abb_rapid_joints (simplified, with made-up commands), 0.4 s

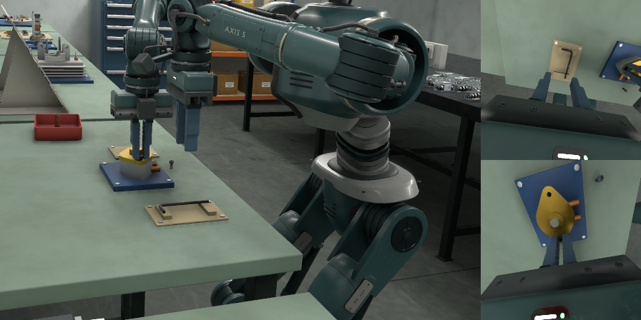R joints 107 6 -109 85 -71 75 -17, 452 29 66, 0 0 -100, -100 -1 0, 8. L joints 100 52 -87 111 100 -98 60, 419 212 139, 0 0 -100, -1 -100 0, 38. Torso joints 339. Base. Camera 735 1183 417, -38 -88 -29, -92 38 7
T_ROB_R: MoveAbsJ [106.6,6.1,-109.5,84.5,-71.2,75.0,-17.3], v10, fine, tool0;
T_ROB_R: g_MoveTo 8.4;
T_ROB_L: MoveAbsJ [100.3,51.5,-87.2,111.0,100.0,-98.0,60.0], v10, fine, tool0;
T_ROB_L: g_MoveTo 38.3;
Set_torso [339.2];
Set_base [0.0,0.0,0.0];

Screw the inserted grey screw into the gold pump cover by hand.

T_ROB_R: MoveAbsJ [110.5,4.6,-114.5,84.5,-66.2,71.1,32.3], v50, fine, tool0;
T_ROB_R: g_MoveTo 0.4;
T_ROB_L: MoveAbsJ [100.4,51.5,-87.1,110.9,100.1,-98.1,60.0], v10, fine, tool0;
Set_base [-0.1,-0.1,0.0];
